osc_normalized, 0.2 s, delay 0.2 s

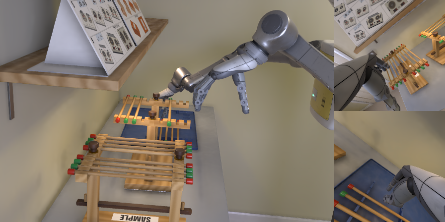R 736 -473 111, -4 2 -100, 100 3 -4, 5, tips 16 35 135, 17 66 136, 7 47 80, -11 44 71. L 519 430 461, 0 0 -100, -100 0 0, 104, tips 9 10 133, 25 -112 135, 6 -113 135, -11 -113 131. Base. Camera 616 1404 755, 4 -95 -31, -100 -7 6

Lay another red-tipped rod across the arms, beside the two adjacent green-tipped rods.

[-0.018, -0.075, -0.108, -0.008, -0.012, 0.002, 0.91, 0.000, 0.000, 0.000, 0.000, 0.000, 0.000, 0.000, 0.000, 0.000, 0.000, 0.000, 0.000, 0.000, 0.000, 0.000, 0.000, 0.000, 0.000, -1.00, 0.000, 0.000, 0.000, 0.000, 0.000, 0.000, 0.000, 0.000, 0.000, 0.000, 0.000, 0.000, 0.000, 0.000, 0.000]
